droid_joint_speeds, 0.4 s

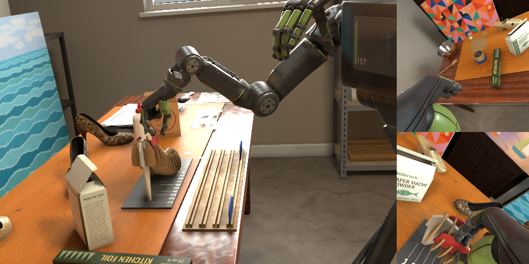R joints 45 14 -10 84 -2 -96 32, 618 -291 224, 1 0 -100, 87 -50 0, 13, tips 15 32 124, 23 60 125, 6 61 125, -10 40 66, -21 40 59. L joints 115 50 -76 114 85 -98 63, 443 185 484, 0 0 -100, -100 0 0, 96, tips 15 12 123, 21 -106 124, 4 -106 125, -13 -107 122, -28 -104 102. Torso joints 456. Base. Camera 967 943 625, -34 -89 -31, -92 38 -8

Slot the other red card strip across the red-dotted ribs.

[-0.04, 0.00, 0.00, -0.03, -0.01, 0.07, 0.02, 0.86, 0.000, 0.000, 0.000, 0.000, 0.000, 0.000, 0.000, 0.000, 0.000, 0.000, 0.000, 0.000, -0.001, -0.002, 0.000, 0.00, 0.00, 0.00, -0.01, 0.00, 0.00, 0.00, 0.00, 0.000, 0.000, 0.000, 0.000, 0.000, 0.000, 0.000, 0.000, 0.000, 0.000, 0.000, 0.000, 0.000, 0.000, 0.000, 0.000, 0.000, 0.000, 0.000]
